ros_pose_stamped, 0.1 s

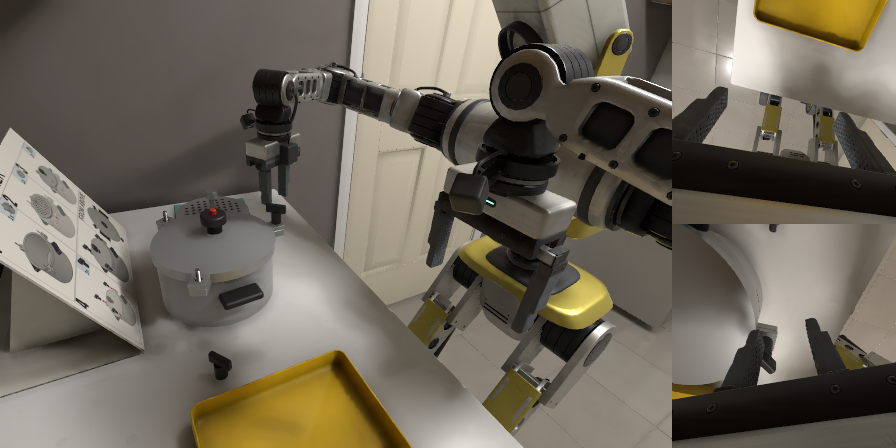R 354 -333 169, -1 1 -100, -88 -47 0, 44. L 320 130 254, 0 0 -100, 0 -100 0, 110. Base. Camera 638 318 501, -49 -72 -49, -85 52 7
right_pose: {position: {x: 0.3544, y: -0.3330, z: 0.1693}, orientation: {x: -0.859, y: 0.512, z: 0.005, w: 0.000}}
right_gripper: {position: 0.0444}
left_pose: {position: {x: 0.3197, y: 0.1299, z: 0.2542}, orientation: {x: -1.000, y: 0.000, z: -0.001, w: 0.000}}
left_gripper: {position: 0.1100}
base: {forward: 0.0000, left: 0.0000, turn_left: 0.000}

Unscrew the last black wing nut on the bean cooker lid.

right_pose: {position: {x: 0.3655, y: -0.3096, z: 0.1697}, orientation: {x: -0.867, y: 0.499, z: 0.001, w: -0.001}}
right_gripper: {position: 0.0449}
left_pose: {position: {x: 0.3199, y: 0.1300, z: 0.2543}, orientation: {x: -1.000, y: 0.000, z: -0.001, w: 0.000}}
base: {forward: 0.0002, left: 0.0000, turn_left: 0.000}
